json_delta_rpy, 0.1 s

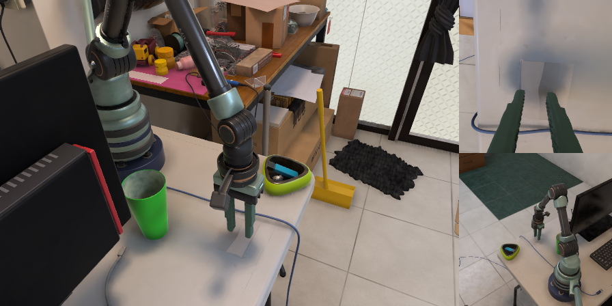R 187 -325 32, 0 0 -100, -71 71 -1, 27. Camera 54 -721 541, 23 76 -61, 95 -31 -4

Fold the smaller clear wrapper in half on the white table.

{"arm": {"position": {"x": 3.1, "y": -3.6, "z": -0.3}, "rotation": {"roll": 0.5, "pitch": 0.1, "yaw": 0.0}}}
